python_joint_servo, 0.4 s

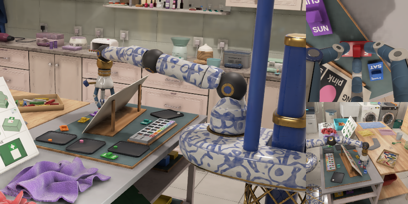R joints 1 77 -55 33 54 83 39, 699 -159 36, 2 0 -100, 39 -92 1, 27, tips 0 -22 146, 19 11 147, -18 11 147. Torso joints 483. Base. Camera -315 1576 608, 39 -88 -26, -91 -41 4
arm.servo_j([0.015, 1.340, -0.963, 0.570, 0.940, 1.442, 0.687])
arm.gripper.move(0.027)
arm.move_thumb(0.000, -0.022, 0.146)
arm.move_index(0.019, 0.011, 0.147)
arm.move_middle(-0.018, 0.011, 0.147)
torso.move(0.483)
base.move(0.000, 0.000, 0.000)

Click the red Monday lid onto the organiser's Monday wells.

arm.servo_j([0.013, 1.341, -0.961, 0.578, 0.940, 1.436, 0.683])
arm.gripper.move(0.018)
arm.move_thumb(0.000, -0.018, 0.146)
arm.move_index(0.014, 0.008, 0.147)
arm.move_middle(-0.014, 0.008, 0.147)
